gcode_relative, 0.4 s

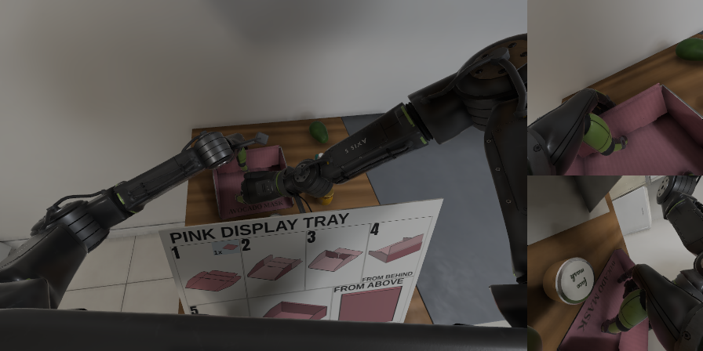R 412 36 13, 50 12 -86, -24 97 0, 57, tips 10 -2 124, 11 96 125, 6 43 67, -10 41 59, -21 41 54. L 523 71 18, 6 -26 -96, -99 -17 -2, 42, tips 15 -14 124, 21 -71 125, 4 -71 125, -12 -70 122, -28 -71 109. Base. Head 2 56. Camera 91 2 576, 56 2 -83, 3 -100 0

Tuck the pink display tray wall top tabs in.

T1 G91 G1 X-0.6 Y-0.7 Z-0.1 A0.0 B0.0 C0.0 S53.3
T1 M100 (thumb) 0.0 -3.1 -0.1
T1 M100 (index) 0.0 4.4 0.6
T1 M100 (middle) 0.0 0.5 3.4
T1 M100 (ring) -0.2 -1.4 3.3
T1 M100 (little) 0.8 -1.1 3.4
T2 G91 G1 X-0.4 Y0.6 Z0.1 A0.0 B0.0 C0.0 S35.1
T2 M100 (thumb) 1.6 1.7 0.1
T2 M100 (index) 0.1 3.7 0.1
T2 M100 (middle) 0.0 3.9 0.1
T2 M100 (ring) 0.1 5.2 -0.1
T2 M100 (little) 0.5 4.9 0.4
